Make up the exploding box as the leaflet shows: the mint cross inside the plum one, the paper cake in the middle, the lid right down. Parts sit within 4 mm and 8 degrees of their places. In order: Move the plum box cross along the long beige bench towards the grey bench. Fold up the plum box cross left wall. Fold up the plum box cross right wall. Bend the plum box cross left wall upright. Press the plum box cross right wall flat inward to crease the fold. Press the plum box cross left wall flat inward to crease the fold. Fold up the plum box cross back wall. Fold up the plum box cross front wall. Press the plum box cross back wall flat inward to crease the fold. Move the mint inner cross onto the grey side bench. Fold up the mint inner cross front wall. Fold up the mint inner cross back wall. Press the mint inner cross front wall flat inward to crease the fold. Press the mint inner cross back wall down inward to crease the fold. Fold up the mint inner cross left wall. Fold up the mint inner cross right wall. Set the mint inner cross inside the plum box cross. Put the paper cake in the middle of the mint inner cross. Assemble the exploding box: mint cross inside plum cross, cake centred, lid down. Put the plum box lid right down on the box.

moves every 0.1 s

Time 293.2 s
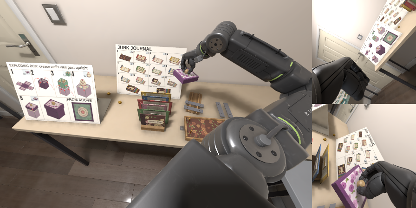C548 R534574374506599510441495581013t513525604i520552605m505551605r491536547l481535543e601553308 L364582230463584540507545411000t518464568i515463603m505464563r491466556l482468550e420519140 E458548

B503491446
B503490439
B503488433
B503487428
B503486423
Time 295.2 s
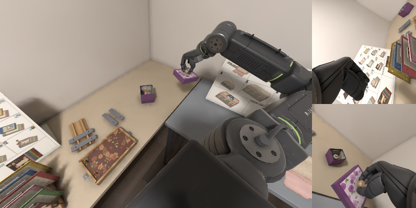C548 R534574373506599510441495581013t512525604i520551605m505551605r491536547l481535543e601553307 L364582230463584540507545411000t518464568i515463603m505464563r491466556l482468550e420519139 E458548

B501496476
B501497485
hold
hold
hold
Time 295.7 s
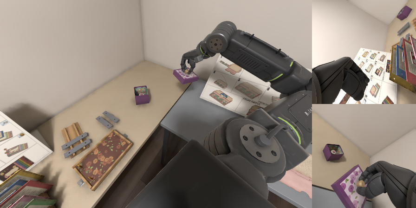C548 R534574373506599510441495581013t512525604i520551605m505551605r491536547l481535543e603553306 L364582230463584540507545411000t518464568i515463603m505464563r491466556l482468550e419519141 E458548

hold
hold
hold
R489503501501493500500
R476506503501484499500
R460510505502473498500
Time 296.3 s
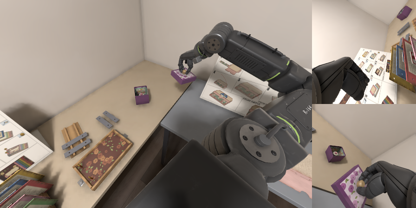C548 R530575374505599511434495575013t512525604i520551605m505551605r491536547l481535543e602553308 L364582230463584540507545411000t518464568i515463603m505464563r491466556l482468550e419519141 E458548

R448514507502465498500
R440516508503460498500
R436517509503458498500
R434518509503456498500
R433517509503456498500
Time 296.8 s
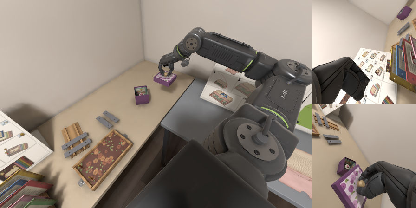C548 R507581377502599516405496531013t512525604i520551605m505551605r491536547l481535543e591551322 L364582230463584540507545411000t518464568i515463603m505464563r491466556l482468550e419519141 E458548

R433518509503455498500
R433518509504456498500
R437518508504456499500
R443518507503459499500e440500534 Le500500500
R455521505502468499500
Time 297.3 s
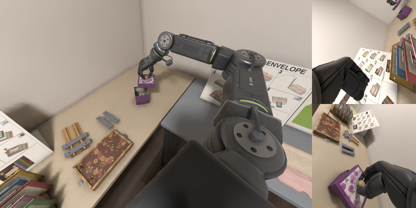C548 R483589381494598518404499473013t512525604i520551605m505551605r491536547l481535543e570550339 L364582230463584540507545411000t518464568i515463603m505464563r491466556l482468550e419519141 E458548

R466524504502479500500
R480526502502489500500
R490526501
R497519500
hold
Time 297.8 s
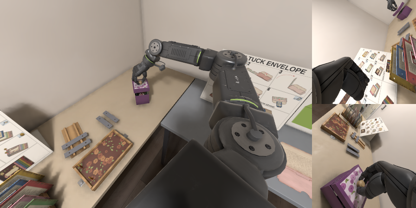C548 R476598382492598519408500460013t512525604i520551605m505551605r491536547l481535543e560552343 L364582230463584540507545411000t518464568i515463603m505464563r491466556l482468550e420519141 E458548

hold
hold
hold
R504504504493501504500
R507508509486502507500
R507512509486502507500
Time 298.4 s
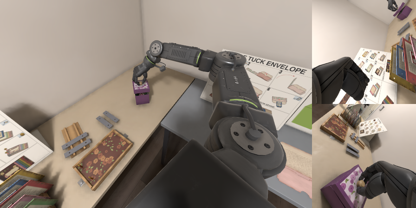C548 R476600383489598514408496461013t512525604i520551605m505551605r491536547l481535543e560554344 L364582230463584540507545411000t518464568i515463603m505464563r491466556l482468550e420519141 E458548

R504512506491501505500
R502511502
R501508500
R501505499
hold
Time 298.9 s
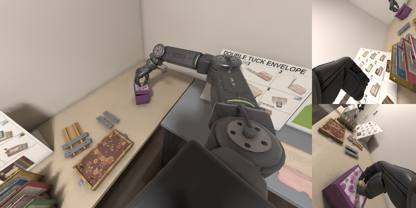C548 R477604384485599506408489462013t512525604i520551605m505551605r491536547l481535543e558556344 L364582230463584540507545411000t518464568i515463603m505464563r491466556l482468550e420519141 E458548

R499501497
R498500495
R497500493
R497500492
R497500493502500499500
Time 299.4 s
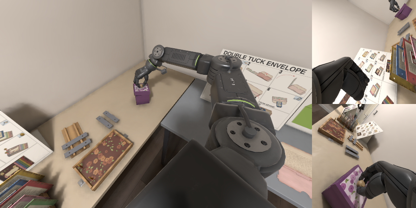C548 R476604383485599506408489462013t512525604i520551605m505551605r491536547l481535543e559557344 L364582230463584540507545411000t518464568i515463603m505464563r491466556l482468550e420519141 E458548

R497501494505500497500
R498502496507500496500
R498503496508500495500
R499504497507500495500
R499505498506500496500
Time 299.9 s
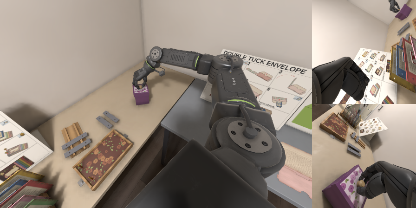C548 R475605381490599514408496462013t512525604i520551605m505551605r491536547l481535543e559556344 L364582230463584540507545411000t518464568i515463603m505464563r491466556l482468550e420519141 E458548

R500507499504500497500
R501509500
R502510501e498498501
R502510500e499501500
R502507500e498500501
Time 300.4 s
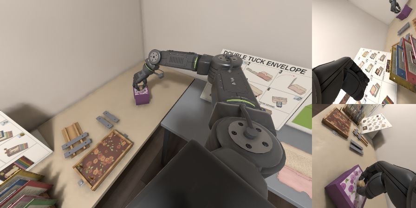C548 R475609382493598517408500462013t512525604i520551605m505551605r491536547l481535543e559556344 L364582230463584540507545411000t518464568i515463603m505464563r491466556l482468550e420519141 E458548

R501505500
R501503500
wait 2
R501500500t501508498i499496499m501497499
R501499500t500503500i500499500m500499500
R501498500t500499500i500501500m500501500
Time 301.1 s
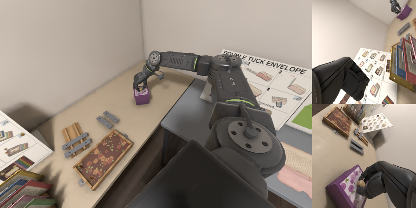C548 R475610382493598517408500462014t512524605i521551605m505551605r491536547l481535543e559556344 L364583230463584540507545411000t518464568i515463603m505464563r491466556l482468550e419519141 E458548

R501497500t500499500i500501500m499501500
R501496499t500498500i500502500m500502500
R501495499t500498500i500502500m500503500
R501494499t500495500i500507500m500506500r500499501l500499501
R501492499t500493500i500509500m500509500r500499504
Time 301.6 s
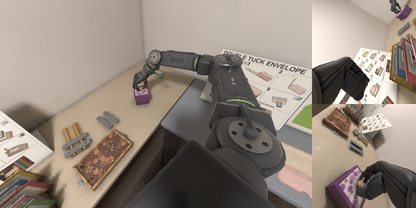C548 R475609382493598517408500462023t512520605i521556605m505556605r491535548l481535544e559556344 L364583230463584540507545411000t518464568i515463603m505464563r491466556l482468550e419519141 E458548

R501485500r500499503l500499503
R502478500t500497500i499505500r500499506l501498505
R509472503m501502500
R519471507l500500502
R534470513r500500502l500500501
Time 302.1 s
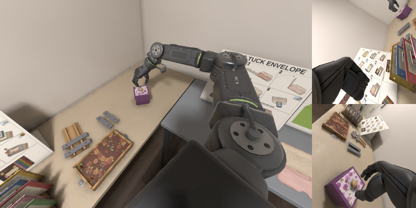C548 R478600383493598517408500462034t512516605i520563605m505562605r491534554l482533548e561554343 L364583230463584540507545411000t518464568i515463603m505464563r491466556l482468550e420519141 E458548

R547470518l500500501
R555471521
R557472522l501500501
R550477519
R539482514
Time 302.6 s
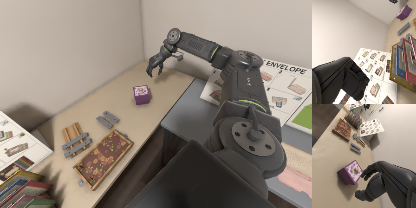C548 R498590391493598517408500462034t512516605i520563605m506563605r491534555l482533550e569551340 L364582230463584540507545411000t518464568i515463603m505464563r491466556l482468550e419519141 E458548

R524489508
R513494504
R505497501
hold
hold
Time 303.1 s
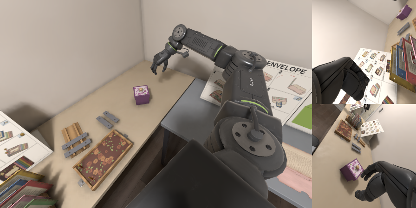C548 R502588393493598517408500462034t512516605i520563605m506563605r491534555l482533550e571551339 L364583230463584540507545411000t518464568i515463603m505464563r491466556l482468550e419519141 E458548

hold
hold
hold
hold
hold
